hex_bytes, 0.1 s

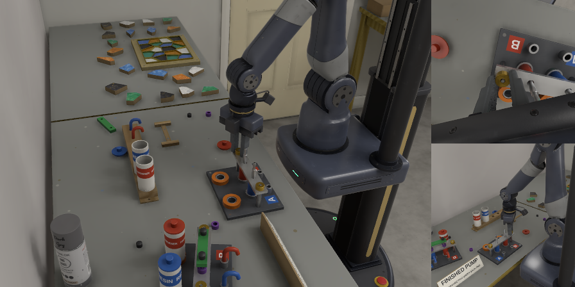R 78 725 1010, 0 100 0, 74 0 -68, 21. Base. Camera 808, 1 57 82, 100 -2 0

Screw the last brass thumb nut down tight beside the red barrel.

7FB800800800800800B7D800800800
